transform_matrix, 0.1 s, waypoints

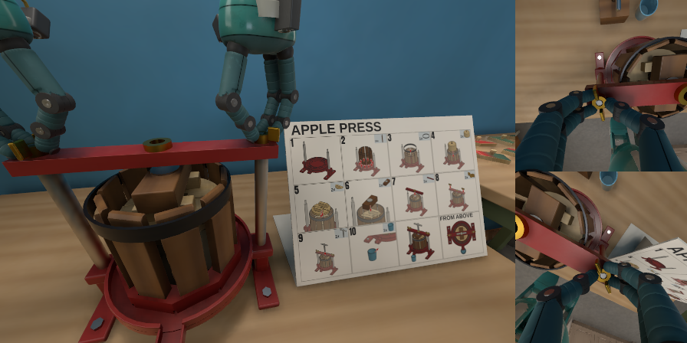R 439 -2 279, 0 0 -100, 69 -73 0, 8, tips 0 -12 143, 12 11 145, -12 15 146. L 394 248 280, -1 0 -100, 5 -100 0, 10, tips 0 13 144, 12 -15 146, -12 -13 146. Base. Head 0 28. Camera 200 0 345, 88 0 -47, 0 -100 0
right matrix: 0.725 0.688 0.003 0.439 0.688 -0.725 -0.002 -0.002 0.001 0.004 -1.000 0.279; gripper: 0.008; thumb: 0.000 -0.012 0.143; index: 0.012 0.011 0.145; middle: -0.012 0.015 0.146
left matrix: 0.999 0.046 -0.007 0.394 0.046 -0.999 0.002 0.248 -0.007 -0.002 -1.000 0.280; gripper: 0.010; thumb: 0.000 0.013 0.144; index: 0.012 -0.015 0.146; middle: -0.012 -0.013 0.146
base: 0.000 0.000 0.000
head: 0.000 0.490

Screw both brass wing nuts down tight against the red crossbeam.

right matrix: 0.871 0.490 0.003 0.438 0.490 -0.871 -0.003 -0.002 0.001 0.004 -1.000 0.279; gripper: 0.000; thumb: 0.000 0.011 0.130; index: 0.012 -0.009 0.135; middle: -0.012 -0.009 0.135
left matrix: 0.982 -0.189 -0.007 0.394 -0.189 -0.982 -0.002 0.248 -0.006 0.003 -1.000 0.280; gripper: 0.000; thumb: 0.000 -0.001 0.138; index: 0.012 -0.003 0.142; middle: -0.012 -0.001 0.142
head: 0.002 0.483
